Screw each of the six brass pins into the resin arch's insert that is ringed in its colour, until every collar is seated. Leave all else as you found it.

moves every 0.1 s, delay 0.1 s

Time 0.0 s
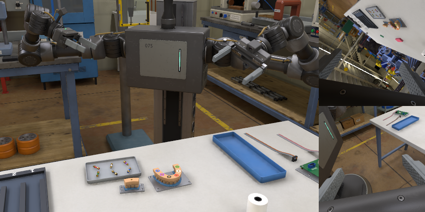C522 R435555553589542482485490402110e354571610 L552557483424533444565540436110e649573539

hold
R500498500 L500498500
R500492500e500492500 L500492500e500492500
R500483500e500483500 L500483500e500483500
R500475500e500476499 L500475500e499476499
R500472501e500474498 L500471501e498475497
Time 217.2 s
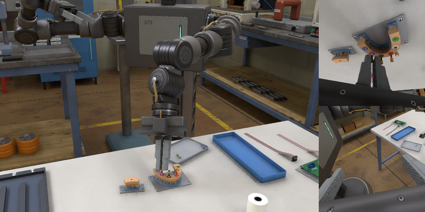C522 R435530553589542482484490402110e354546611 L502604420494586449587479455006e545537502

L501499500497554467500
L501499500497553468500
L500499500496553468500
L500499500496553468500
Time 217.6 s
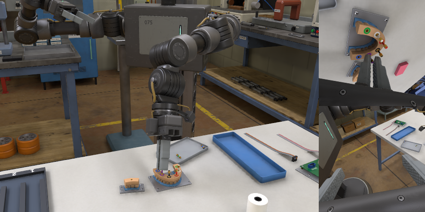C522 R435530553589542482484490402110e354546610 L502604420495586449522451415007e544533502

L500499500496554468500
L500499500497553468506
L500500501497553468500
L500500501497553468500
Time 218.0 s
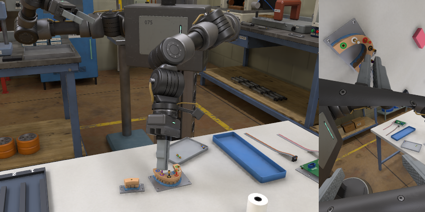C522 R435530553589542482485490402110e354546610 L502604420495586449443456431006e542529503

L500500501497550470510
L500500501498535480506
L500499500499517491500
hold
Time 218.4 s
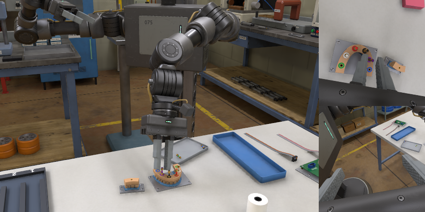C522 R435530553589542482485490402110e354546610 L502604420494586449408476469012e541525504

L501500500
hold
hold
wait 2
L500499500501480511500
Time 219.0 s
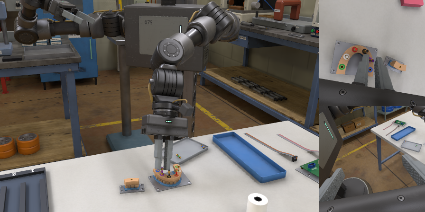C522 R435530553589542482484490402110e354546610 L502604420494586449407476470012e542525504

L500498500502460523500
L500498500503448531500
L500498500503447532500
L500499500503447532500
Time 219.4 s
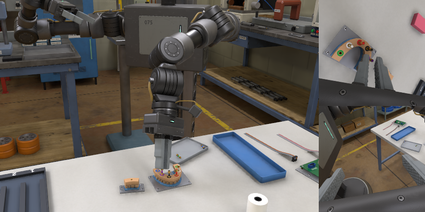C522 R435530553589542482484490402110e354546610 L502603420495586449444455431012e543528504

L501500500503447532500
L501500500503446532500
L500500500503447532500
L500500500503447532500
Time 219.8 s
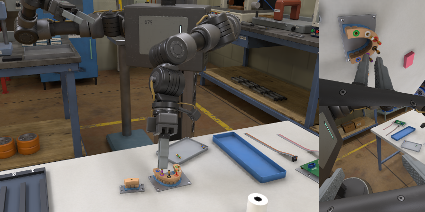C522 R435530553589542482484490402110e354546610 L502603420495586449534453418012e544533502

L500499500503447532500
L500500500503446532500
L500500500503447532500
L500500500503447532500
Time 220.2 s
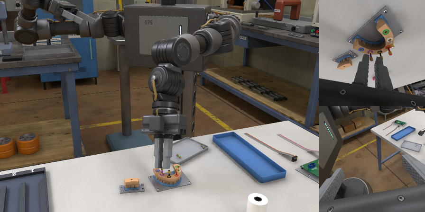C522 R435530553589542482485490402110e354546610 L502603420495586449592484464012e545537502

L500500500503447532500
L500500500503447532500
L500500500504446532500
L500500500504446532500
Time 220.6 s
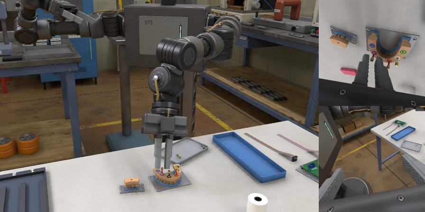C522 R435530553589542482485490402110e354546610 L502603420495586448594521525012e546540502

L500500500503447532500
L500500500503447532500
L501500500503447532500
L500500500503447532500
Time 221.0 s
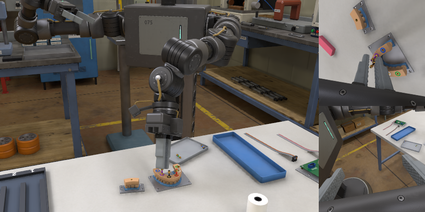C522 R435530553589542482485490402110e354546610 L502603420494586449529550581012e547544501

L500500500503446532500
L500500500503447532500e503507500
L501500500503447532500
L500499500503447532500
